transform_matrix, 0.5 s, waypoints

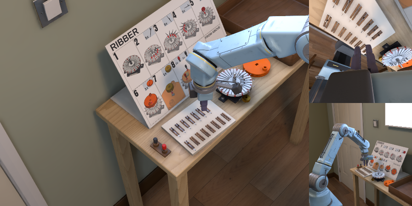R 572 166 852, 1 0 -100, 78 -63 1, 12. Camera 4 796 1887, 51 -40 -77, -69 -72 -8
matrix: 0.625 0.780 0.011 0.572 0.780 -0.625 0.004 0.166 0.010 0.006 -1.000 0.852; gripper: 0.012

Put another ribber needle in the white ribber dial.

matrix: 1.000 0.016 0.004 0.546 0.016 -1.000 -0.004 0.261 0.004 0.004 -1.000 0.824
